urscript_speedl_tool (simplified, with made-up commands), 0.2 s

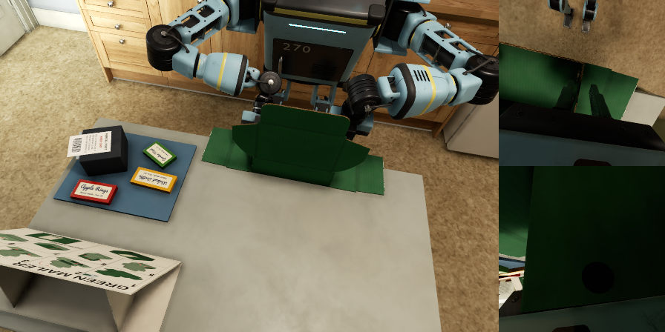R 44 786 617, -16 69 -70, 98 1 -21, 2. L 290 737 639, 1 99 17, 98 2 -19, 30. Base. Camera 1714, 3 81 59, 100 -3 0

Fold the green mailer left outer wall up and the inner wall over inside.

right: speedl(in_tool([0.000, 0.000, 0.000, 0.00, 0.00, 0.00]), a=5)
right: rq_move(255)
left: speedl(in_tool([0.051, 0.158, -0.079, 0.83, -0.56, -0.32]), a=5)
left: rq_move(185)
set_base([0.000, 0.000, 0.00])
